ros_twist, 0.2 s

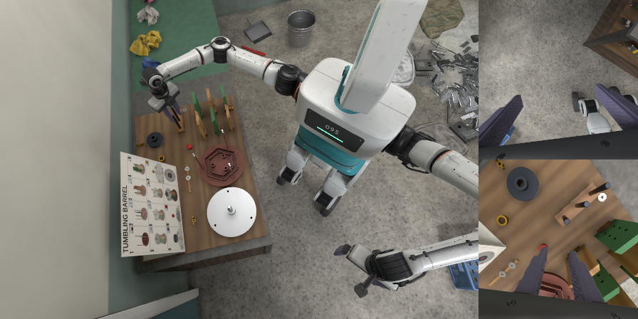R 367 -633 212, 0 1 -100, -100 -2 0, 37. L 428 311 241, 0 0 -100, 0 -100 0, 128. Base. Camera 619 81 1163, -25 -32 -91, -63 77 -10

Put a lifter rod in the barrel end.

right_twist: {linear: {x: -0.021, y: -0.182, z: -0.062}, angular: {x: 0.00, y: 0.00, z: -0.56}}
right_gripper: {position: 0.034}
left_twist: {linear: {x: 0.000, y: 0.000, z: 0.000}, angular: {x: 0.00, y: 0.00, z: 0.00}}
left_gripper: {position: 0.128}
cmd_vel: {linear: {x: 0.000, y: 0.000}, angular: {z: 0.00}}
